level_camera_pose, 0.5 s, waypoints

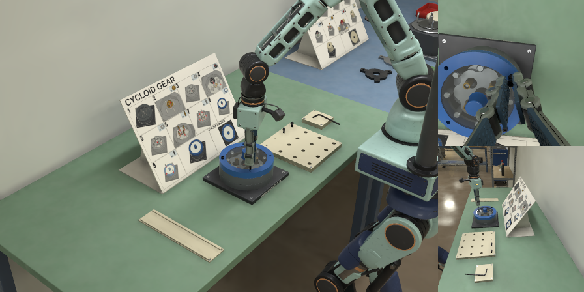R 88 955 1399, 0 100 0, -30 0 -95, 8. Base. Camera 1064, 0 55 84, 100 0 0
R522739600500600500470500405008 B500500500

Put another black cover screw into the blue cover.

R522740600500600500470500405000
